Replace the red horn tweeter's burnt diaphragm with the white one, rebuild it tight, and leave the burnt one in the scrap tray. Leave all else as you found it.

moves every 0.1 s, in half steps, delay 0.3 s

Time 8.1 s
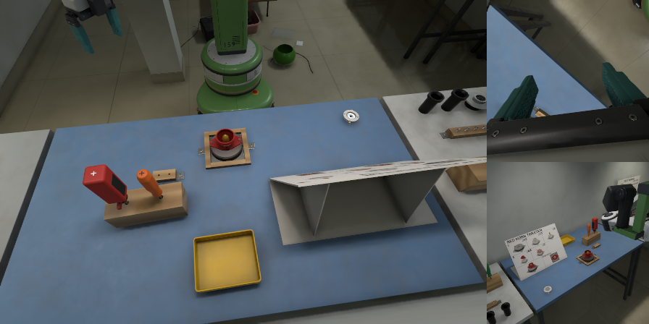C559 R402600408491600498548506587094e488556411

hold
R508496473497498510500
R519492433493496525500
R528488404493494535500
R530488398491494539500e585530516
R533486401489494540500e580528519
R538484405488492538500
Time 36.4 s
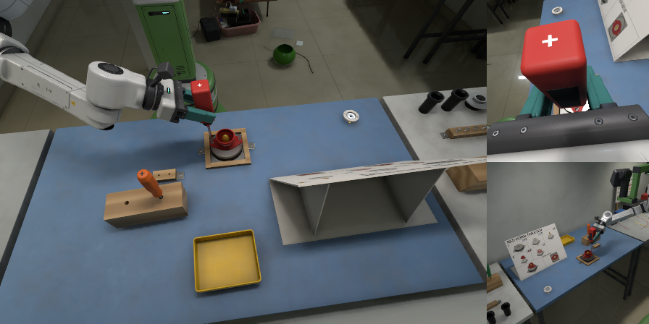C559 R480614356584552518521500402046e356569377

hold
hold
R500514500
hold
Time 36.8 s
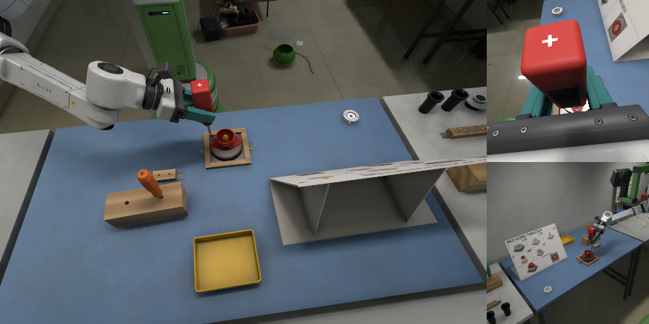C559 R480614356584552518521500402046e356569377

hold
R501514502
hold
hold
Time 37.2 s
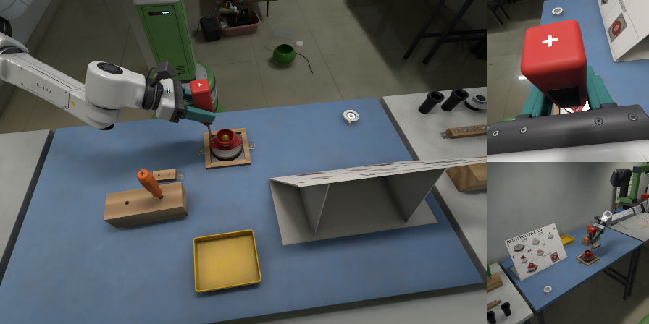C559 R480614356584551518521500402046e356569377

hold
hold
R500510500
R500504500
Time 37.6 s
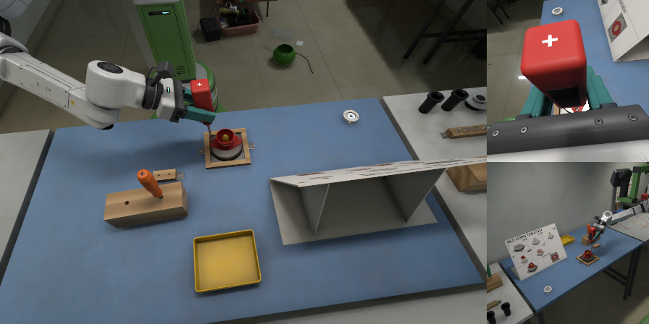C559 R480613356584552518521500402046e356569377

hold
hold
hold
hold
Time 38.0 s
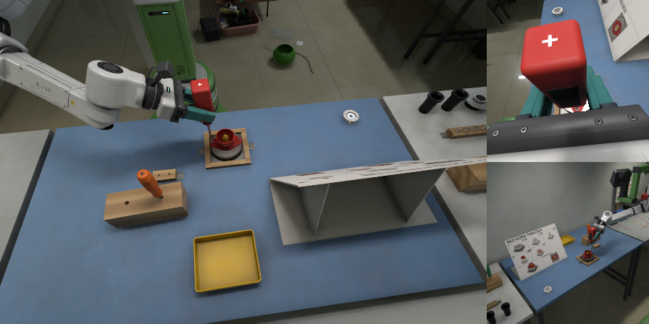C559 R480613356583552518521500402046e356569377

hold
hold
hold
hold
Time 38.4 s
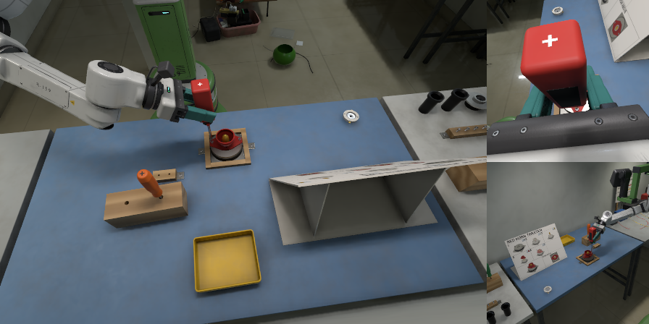C559 R480613356583552518521500402046e356569377

hold
hold
hold
R499488498498508501500
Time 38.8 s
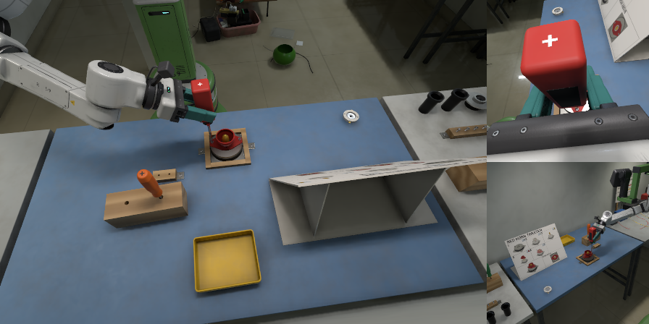C559 R480613356584552518521500402046e356569377

R499468498498518501500
R495436493500526500500e474418487
R485420486500530500500e472396488
R460438472500526500500e461428518
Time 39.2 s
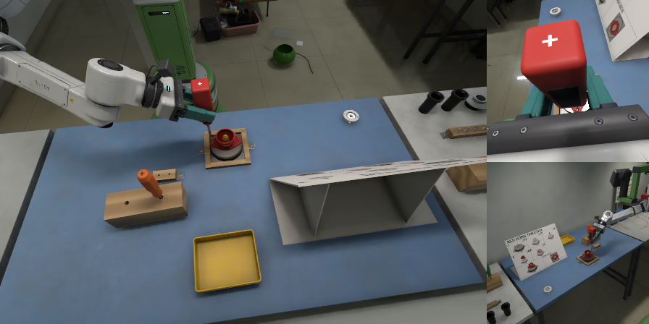C559 R480611356584553513515499401046e354565376

R433466457502518499500e452488556
R412488445502514499500e449524577
R407494441500512500500e455528578
R417498449500510500500e470522561
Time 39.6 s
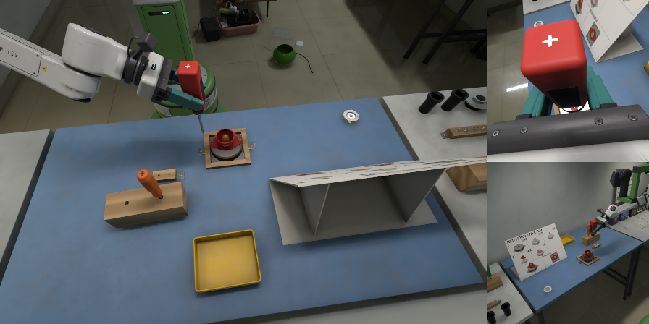C559 R472599350585553498497500400046e346551380

R433498457500508500500e480514544
R441500461500506500500e486510532
R443500462500506500500e488508528
R445500460500506500500e492508523
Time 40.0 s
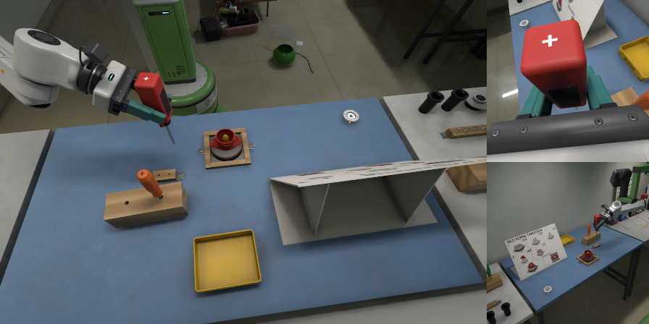C559 R455598339585553491490500401046e339556393

R449498460500508500500e496506515
R452498460500508500500e496504512
R451498459500506500500e497504510
R450498447500508500500e500504503
